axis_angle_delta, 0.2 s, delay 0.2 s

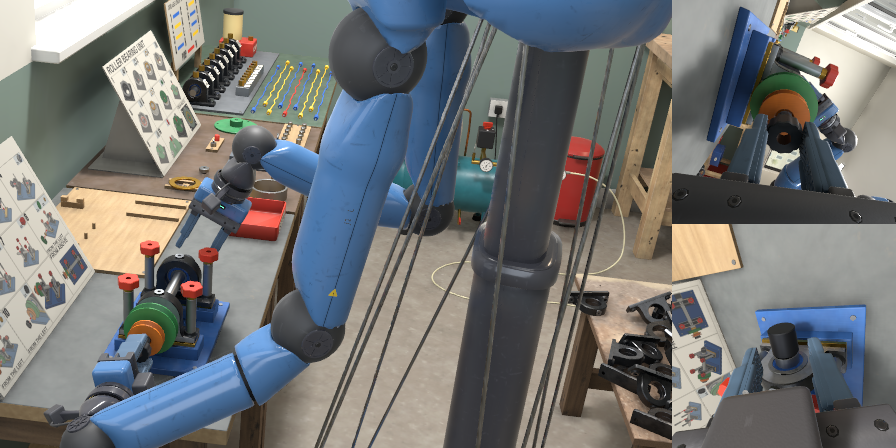R 436 -127 114, 42 8 -91, -89 -16 -42, 47. L 403 168 74, 18 -98 0, 19 3 98, 33. Base. Camera -112 1217 832, 20 -89 -41, -96 -25 9

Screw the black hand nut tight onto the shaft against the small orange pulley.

right position: 0.5 0.0 -1.0; rotation: -0.03 0.00 1.00 0.5
left position: 0.0 0.0 0.0; rotation: 0.23 -0.96 -0.15 0.2; gripper: 0.0
base: 0.0 0.0 0.0
